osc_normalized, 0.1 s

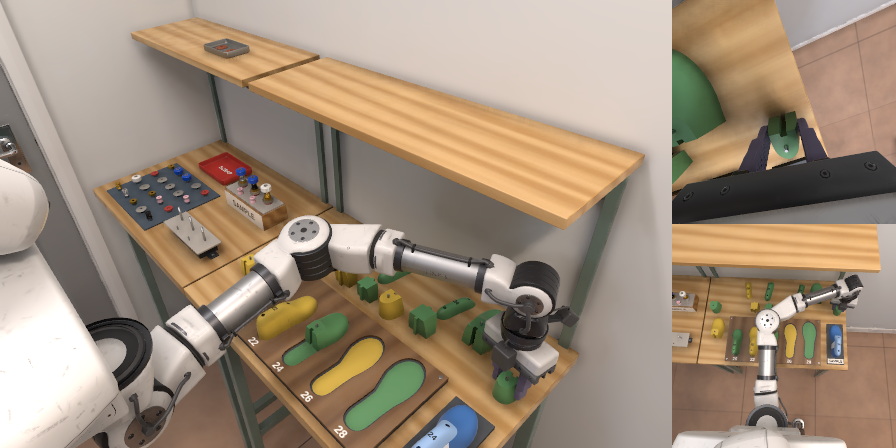R 761 -298 31, 0 0 -100, -17 -99 0, 38. Base. Camera 228 -512 765, 51 63 -59, 75 -66 -6

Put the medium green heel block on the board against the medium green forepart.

[-0.002, 0.003, 0.075, 0.000, 0.000, 0.000, 0.42, 0.000, 0.000, 0.000]
